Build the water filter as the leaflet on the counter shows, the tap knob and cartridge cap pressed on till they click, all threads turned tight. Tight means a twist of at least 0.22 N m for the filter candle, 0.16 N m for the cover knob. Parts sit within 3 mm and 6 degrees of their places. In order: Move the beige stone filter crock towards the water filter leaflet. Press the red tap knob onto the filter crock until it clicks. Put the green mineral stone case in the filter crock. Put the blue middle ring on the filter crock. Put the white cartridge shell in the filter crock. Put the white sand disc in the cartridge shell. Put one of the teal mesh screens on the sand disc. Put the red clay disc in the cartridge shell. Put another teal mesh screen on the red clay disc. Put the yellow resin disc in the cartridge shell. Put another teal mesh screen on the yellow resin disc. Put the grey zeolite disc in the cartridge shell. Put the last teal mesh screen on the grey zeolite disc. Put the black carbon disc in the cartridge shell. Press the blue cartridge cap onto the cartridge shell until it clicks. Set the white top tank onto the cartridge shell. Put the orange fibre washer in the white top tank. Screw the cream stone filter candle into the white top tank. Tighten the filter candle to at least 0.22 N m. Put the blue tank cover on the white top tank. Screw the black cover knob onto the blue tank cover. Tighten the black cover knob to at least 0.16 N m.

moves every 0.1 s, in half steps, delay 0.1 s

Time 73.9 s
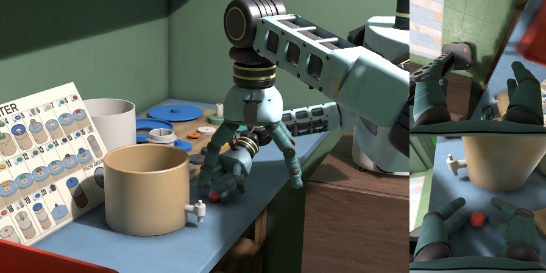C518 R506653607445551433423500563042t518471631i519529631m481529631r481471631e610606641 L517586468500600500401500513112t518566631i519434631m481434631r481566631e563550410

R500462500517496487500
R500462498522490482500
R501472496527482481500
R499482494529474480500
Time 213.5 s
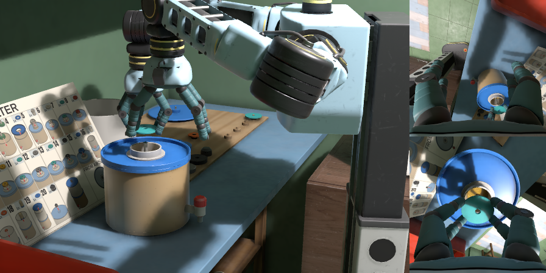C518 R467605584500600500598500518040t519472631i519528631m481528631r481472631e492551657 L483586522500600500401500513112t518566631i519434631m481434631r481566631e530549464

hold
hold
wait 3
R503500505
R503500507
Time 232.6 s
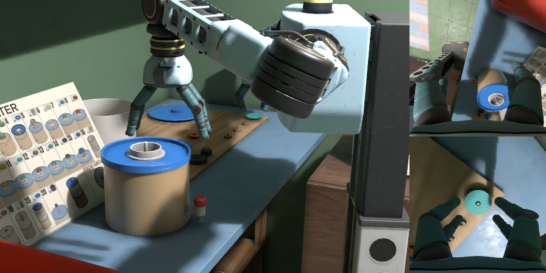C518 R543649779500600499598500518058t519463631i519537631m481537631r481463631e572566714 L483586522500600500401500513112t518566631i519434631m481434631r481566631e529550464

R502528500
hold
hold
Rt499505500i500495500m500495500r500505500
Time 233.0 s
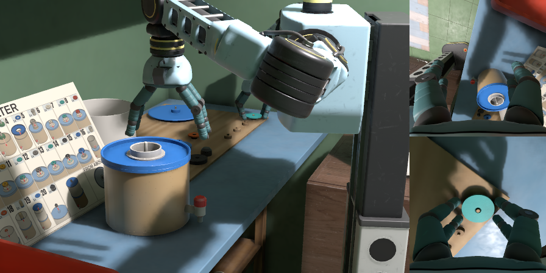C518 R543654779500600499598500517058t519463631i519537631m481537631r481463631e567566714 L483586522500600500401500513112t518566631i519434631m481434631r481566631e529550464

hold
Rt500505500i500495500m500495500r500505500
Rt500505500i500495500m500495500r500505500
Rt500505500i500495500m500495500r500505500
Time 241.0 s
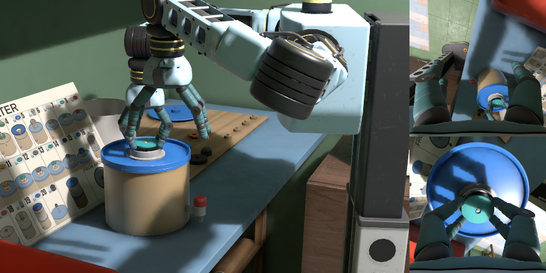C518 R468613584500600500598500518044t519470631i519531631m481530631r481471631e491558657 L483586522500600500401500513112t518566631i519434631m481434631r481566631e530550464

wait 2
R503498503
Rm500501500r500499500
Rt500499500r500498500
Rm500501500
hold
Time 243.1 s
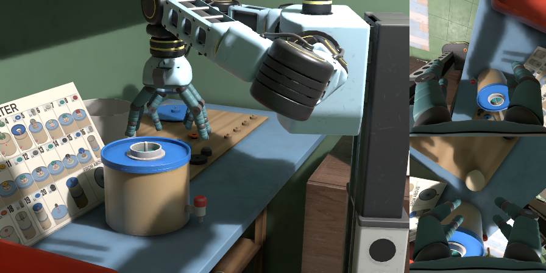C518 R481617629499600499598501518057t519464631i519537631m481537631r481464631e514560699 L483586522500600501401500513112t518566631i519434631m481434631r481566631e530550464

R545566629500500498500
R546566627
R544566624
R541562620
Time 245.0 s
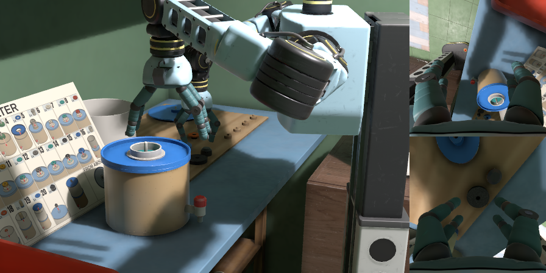C518 R495639673500600500598500517057t519464631i519537631m481537631r481464631e556564715 L483586522500600500401500513112t518566631i519434631m481434631r481566631e529550464

hold
hold
R502518500
R502540500
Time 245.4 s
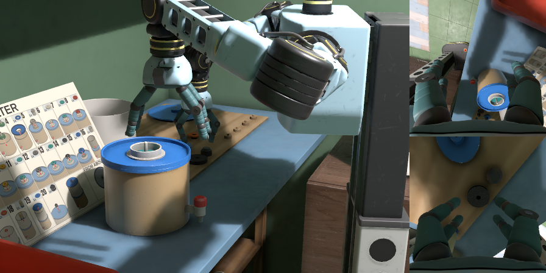C518 R495640672500600500598500517057t519464631i519537631m481537631r481464631e555564715 L483586522500600500401500513112t518566631i519434631m481434631r481566631e529550464

R504564501
R504574501e474508498
R504568499
R502552500
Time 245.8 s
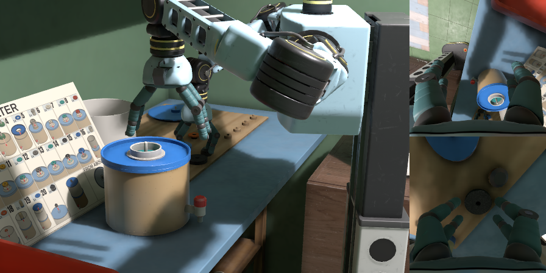C518 R495649672500600500598500517057t519464631i519537631m481537631r481464631e553566715 L483586522500600500401500513112t518566631i519434631m481434631r481566631e529550464

R502532500
hold
hold
Rt500505500i500495500m500495500r500505500
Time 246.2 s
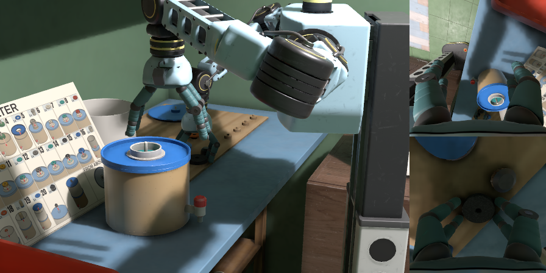C518 R495655672500600500598500517057t519464631i519537631m481537631r481464631e550566714 L483586522500600500401500513112t518566631i519434631m481434631r481566631e530550464

hold
Ri500495500m500495500
R502500498t500505500i500495500m500495500r500505500
Rt500505500i500495500m500495500r500505500
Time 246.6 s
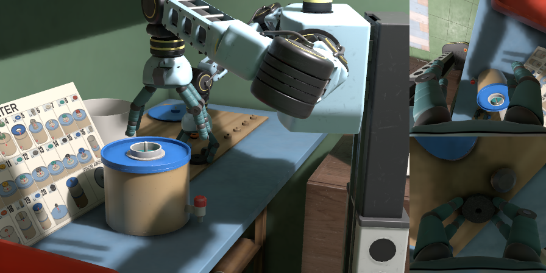C518 R495655672500600500598500517049t519468631i519533631m481533631r481468631e550566714 L483586522500600500401500513112t518566631i519434631m481434631r481566631e530550464

Ri500495500m500495500
Rt500502500i500495500m500495500r500505500
Rt499500500i500499500m500499500r500501500
Rt500504499i500494499m500494499r500506499
Rt500508499i500489498m500489498r500511498
Rt500510498i500486497m500486497r500514497
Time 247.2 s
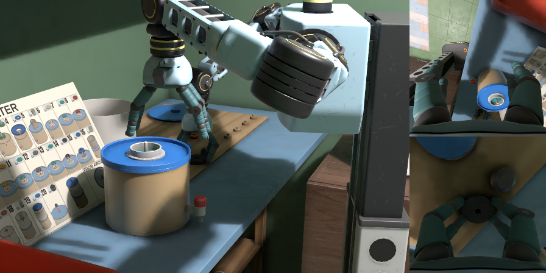C518 R495655672500600500598500517044t519470631i519530631m481529631r481471631e550566714 L483586522500600500401500513112t518566631i519434631m481434631r481566631e529550464

R502500500
Rr500512497
Rr500511497
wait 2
R500474498
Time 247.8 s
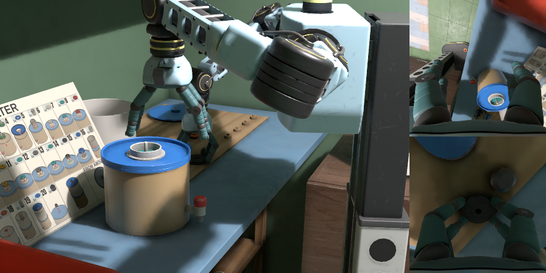C518 R495655672500600500598500517040t519472631i519528631m481528631r481474630e550566714 L483586522500600500401500513112t518566631i519434631m481434631r481566631e530550464

R498448491
R489422467
R481412436
R473410410
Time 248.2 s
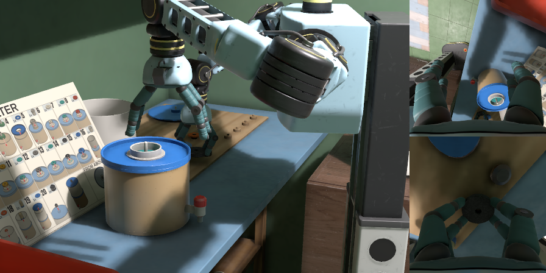C518 R494647670500600500598500517039t519472631i519528631m481528631r481474630e551565714 L483586522500600500401500513112t518566631i519434631m481434631r481566631e529550464

R468412395
R465414388
R464416384e387488463
R465418382e382480451
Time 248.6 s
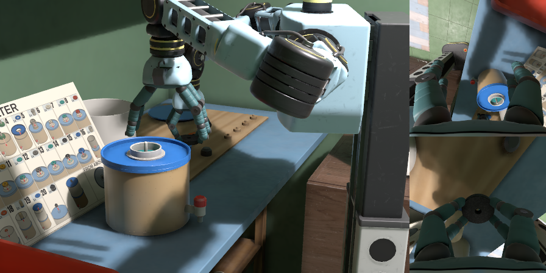C518 R489633653500600500598500517038t519472631i519527631m481528631r481474630e539565712 L483586522500600500401500513112t518566631i519434631m481434631r481566631e529549464

R465420380
R464424377
R464428377500500500500
R462434375i500491498m500486496r500509498
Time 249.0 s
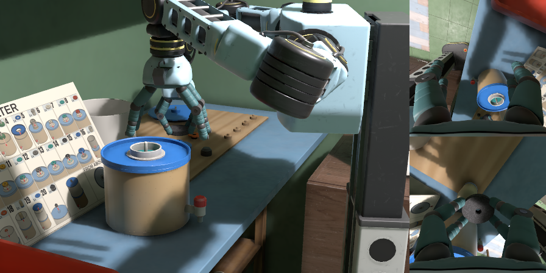C518 R483620634500600500598500517038t519472631i519526631m481528631r481475630e521562703 L483586522500600500401500513112t518566631i519434631m481434631r481566631e529550464

R463438373
R462446369
R460454366e421472384
R460462364
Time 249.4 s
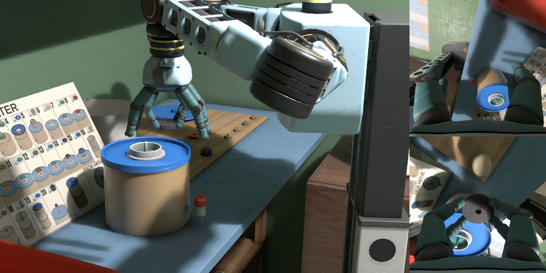C518 R476611614501600501598499517037t519472631i519526630m481528631r481475630e504558687 L483586522500600500401500513112t518566631i519434631m481434631r481566631e530550464

R460468366
R463476379
R469482399
R479490428
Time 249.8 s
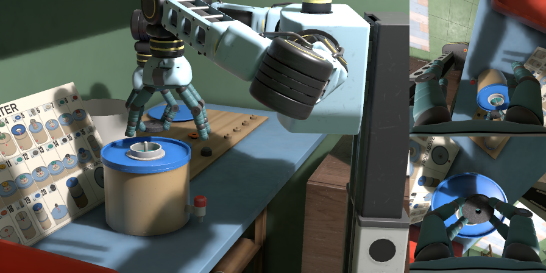C518 R470606592501600501598499517037t519472631i519525630m481528631r481475630e494554667 L483586522500600500401500513112t518566631i519434631m481434631r481566631e530550464

R487494456
R493498478
hold
hold
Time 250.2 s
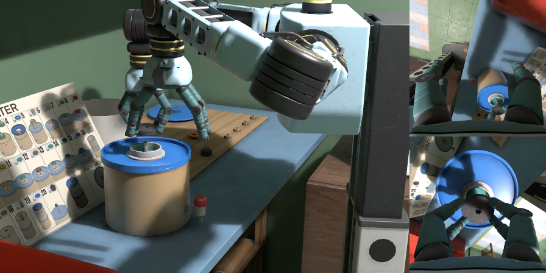C518 R468605584501600501598499517037t519472631i519525630m481528631r481476630e491553657 L483586522500600500401500513112t518566631i519434631m481434631r481566631e529550464

R502500500500500502500
hold
Ri500493498m500487497r500506499
hold
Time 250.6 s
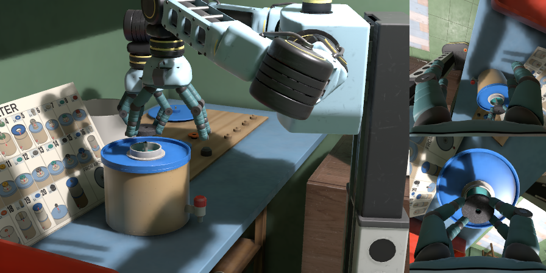C518 R467605584500600500598500517037t519472631i519525630m481528631r481476630e491553657 L483586522500600500401500513112t518566631i519434631m481434631r481566631e530550464

hold
hold
hold
R503498505
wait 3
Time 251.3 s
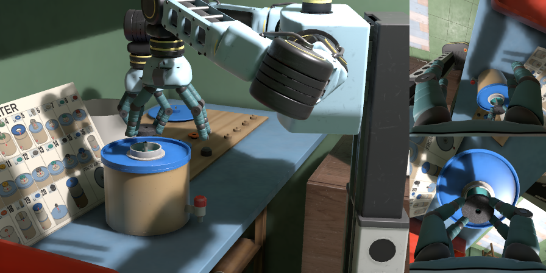C518 R467605584500600500598500517037t519472631i519525630m481528631r481476630e491553657 L483586522500600500401500513112t518566631i519434631m481434631r481566631e530550464

hold
R503516503
R503532503
R503540503
R502536502
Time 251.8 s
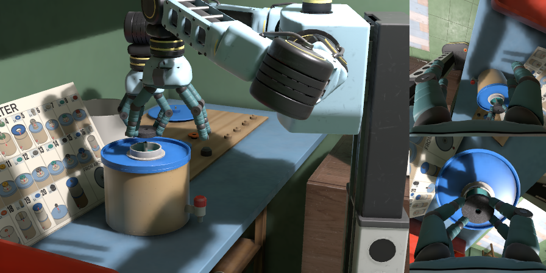C518 R468607585500600500598500517037t519472631i519525630m481528631r481476630e491554657 L483586522500600500401500513112t518566631i519434631m481434631r481566631e530550464

R502530502
R502526502t500506499i500495499m500490498r500505499
Rt500502500i500498500m500497500r500502500
R503508503t500499500i500501500m500501500r500499500
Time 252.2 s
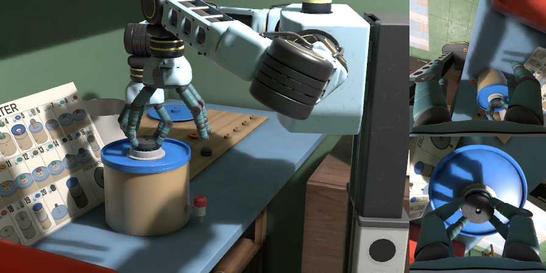C518 R467613585500600500598500517037t519472631i519525630m481528631r481476630e491557657 L483586522500600500401500513112t518566631i519434631m481434631r481566631e530550464

Rt500497500i500503500m500503500r500497500
Rt500495500i500505500m500505500r500495500
Rt500494500i500507500m500506500r500490500
Ri500508500r500490500
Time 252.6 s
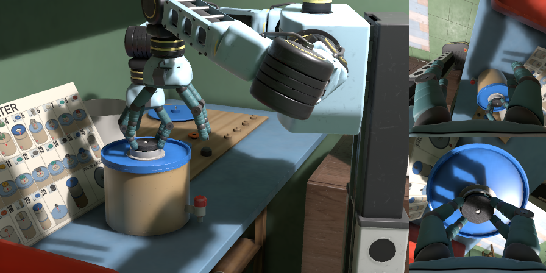C518 R468613585500600500598500517043t519469631i519528630m481531631r481474630e491557657 L483586522500600500401500513112t518566631i519434631m481434631r481566631e530550464

Rt499499500i500505501m500502500r500489501
Ri500502501r500494501
Rr500500501
Ri500499500
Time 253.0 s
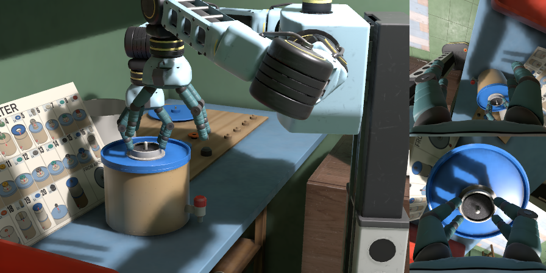C518 R467614585500600500598500517053t518466631i519535631m481535631r481463631e491557657 L483586522500600500401500513112t518566631i519434631m481434631r481566631e530550464

hold
hold
R502476511t500494500i500506500m500506500r500495500
R505458524t500487500i500514500m500513500r500487500
R509460561i500513500
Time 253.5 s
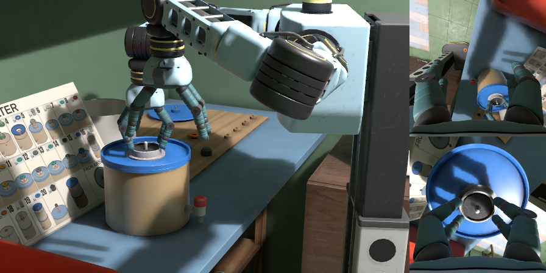C518 R468613585500600500598500517053t518465631i519535631m481535631r481465631e491557658 L483586522500600500401500513112t518566631i519434631m481434631r481566631e530550464

R515478600
R519498629
R519508644
R521518646
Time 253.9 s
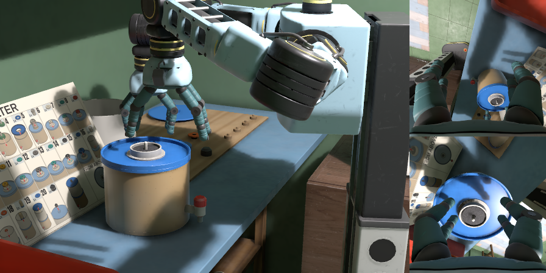C518 R469608597499600500598501517077t518453631i519547631m481547631r481453631e494555670 L483586522500600501401500513112t518566631i519434631m481434631r481566631e530550464

R521526644500500498500
R522534642
R522540642
R522544642
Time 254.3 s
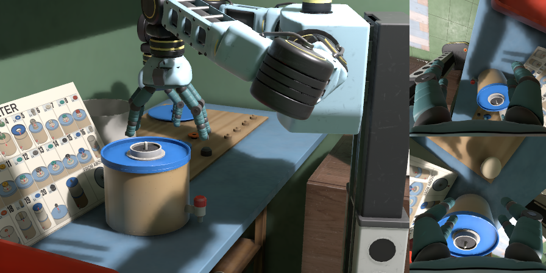C518 R471612620499600499598501517078t518453631i519547631m481547631r481453631e505558689 L483586522500600501401500513112t518566631i519434631m481434631r481566631e530550464

R522546642
R520546640
R520548640
R521548638
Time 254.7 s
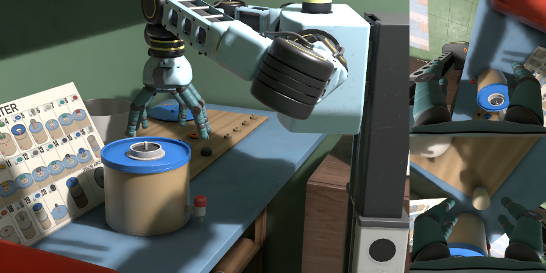C518 R474619642499600499598501517078t518453631i519547631m481547631r481453631e521561704 L483586522500600501401500513112t518566631i519434631m481434631r481566631e530550464

R521548638
R521546638
R521548638
R521548638
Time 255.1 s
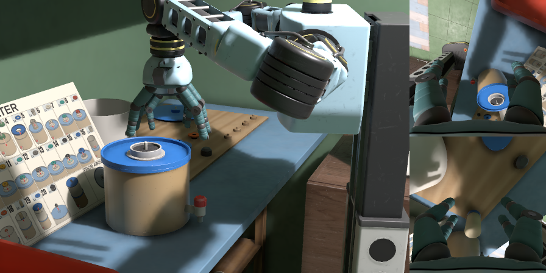C518 R477627665500600499598500518078t518453631i519547631m481547631r481453631e537563711 L483586522500600501401500513112t518566631i519434631m481434631r481566631e530550464

R521548636
R519544629500500500500
R517538616
R515530591
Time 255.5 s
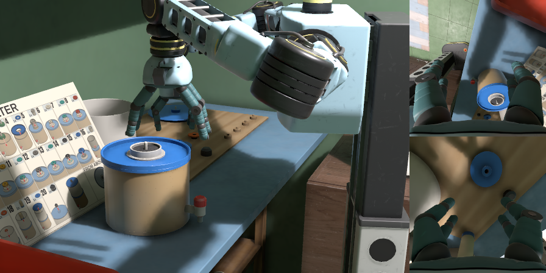C518 R479635686500600499598500518078t518453631i519547631m481547631r481453631e549564714 L483586522500600500401500513112t518566631i519434631m481434631r481566631e530550464

R511520562502500500500
R506512536
R504506519
hold
